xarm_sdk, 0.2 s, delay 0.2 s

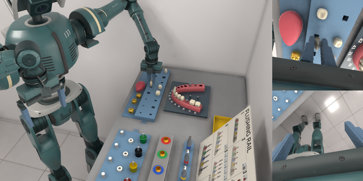R 358 -213 370, 0 0 -100, 0 -100 0, 110. L 239 455 64, 1 0 -100, 91 42 1, 14. Base. Camera 982 -467 923, -54 58 -62, 74 67 -3
right.set_servo_cartesian([358.2, -212.5, 370.4, -180.0, 0.0, 0.0])
right.set_gripper_position(850)
left.set_servo_cartesian([238.9, 454.6, 63.9, 179.6, 0.0, 114.6])
left.set_gripper_position(111)
base.move(0.0, 0.0, 0.0)

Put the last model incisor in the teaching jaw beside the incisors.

right.set_servo_cartesian([358.2, -212.6, 370.4, -180.0, 0.0, 0.0])
left.set_servo_cartesian([309.4, 485.4, 119.7, 179.8, -0.1, 98.4])
left.set_gripper_position(2)
